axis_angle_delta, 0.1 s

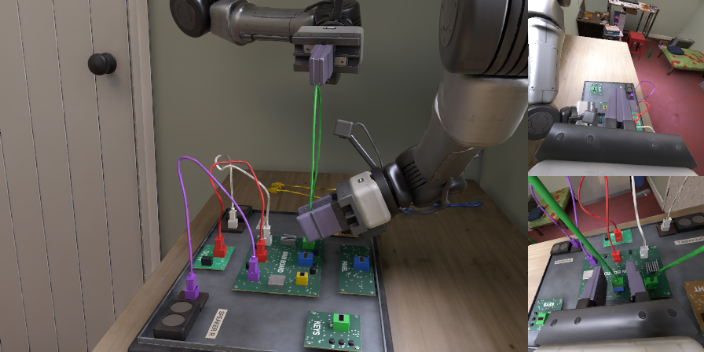R 23 -40 89, -61 66 -43, 75 66 -7, 33. L 52 -20 295, -82 -48 -31, -50 86 0, 0. Base. Camera -476 -478 344, 66 70 -27, 73 -68 1

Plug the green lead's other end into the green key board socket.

right position: 0.0 0.0 0.0; gripper: 0.0
left gripper: 0.0
